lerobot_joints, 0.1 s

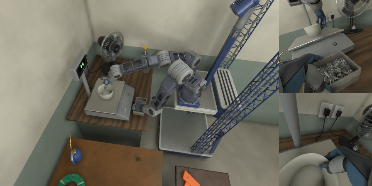R joints -44 64 -35 50 9 53 98, 857 186 1034, 21 39 -90, 49 -84 -25, 0, tips 13 35 105, 17 47 105, 4 45 105, -10 40 102. L joints 47 40 6 130 92 43 -118, 573 261 948, 0 -55 -84, -100 -1 0, 81, tips 0 8 102, 17 -89 104, 2 -85 106, -13 -95 100. Torso joints 611. Camera 541 921 1946, 4 -62 -78, -99 -13 5
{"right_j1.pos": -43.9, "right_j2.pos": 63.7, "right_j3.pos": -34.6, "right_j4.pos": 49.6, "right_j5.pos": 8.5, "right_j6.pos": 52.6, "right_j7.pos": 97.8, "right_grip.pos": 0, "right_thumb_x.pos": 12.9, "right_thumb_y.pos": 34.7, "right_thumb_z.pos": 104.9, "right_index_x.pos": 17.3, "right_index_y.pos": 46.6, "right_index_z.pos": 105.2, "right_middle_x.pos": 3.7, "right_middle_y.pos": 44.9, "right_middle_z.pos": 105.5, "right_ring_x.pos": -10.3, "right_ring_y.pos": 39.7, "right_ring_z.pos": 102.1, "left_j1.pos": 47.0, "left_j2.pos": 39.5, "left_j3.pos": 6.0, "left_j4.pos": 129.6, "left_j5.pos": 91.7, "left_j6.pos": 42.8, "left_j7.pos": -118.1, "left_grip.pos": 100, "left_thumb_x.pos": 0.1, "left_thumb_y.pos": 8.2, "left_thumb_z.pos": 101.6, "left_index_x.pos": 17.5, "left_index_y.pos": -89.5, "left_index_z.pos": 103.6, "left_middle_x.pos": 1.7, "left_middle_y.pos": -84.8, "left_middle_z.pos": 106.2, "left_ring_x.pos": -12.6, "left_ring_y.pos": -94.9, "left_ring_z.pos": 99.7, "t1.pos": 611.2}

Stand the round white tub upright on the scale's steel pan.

{"right_j1.pos": -43.9, "right_j2.pos": 63.9, "right_j3.pos": -34.5, "right_j4.pos": 49.9, "right_j5.pos": 8.6, "right_j6.pos": 52.0, "right_j7.pos": 97.8, "right_grip.pos": 0, "right_thumb_x.pos": 13.6, "right_thumb_y.pos": 47.2, "right_thumb_z.pos": 100.1, "right_index_x.pos": 17.0, "right_index_y.pos": 40.4, "right_index_z.pos": 102.7, "right_middle_x.pos": 3.5, "right_middle_y.pos": 41.1, "right_middle_z.pos": 103.7, "right_ring_x.pos": -10.6, "right_ring_y.pos": 38.9, "right_ring_z.pos": 102.3, "left_j1.pos": 47.0, "left_j2.pos": 38.2, "left_j3.pos": 5.9, "left_j4.pos": 129.6, "left_j5.pos": 90.1, "left_j6.pos": 43.1, "left_j7.pos": -115.9, "left_grip.pos": 84, "left_thumb_x.pos": -3.3, "left_thumb_y.pos": -11.1, "left_thumb_z.pos": 103.3, "left_index_x.pos": 17.7, "left_index_y.pos": -78.5, "left_index_z.pos": 106.6, "left_middle_x.pos": 2.9, "left_middle_y.pos": -65.0, "left_middle_z.pos": 105.0, "left_ring_x.pos": -12.7, "left_ring_y.pos": -91.3, "left_ring_z.pos": 101.1, "t1.pos": 611.4}
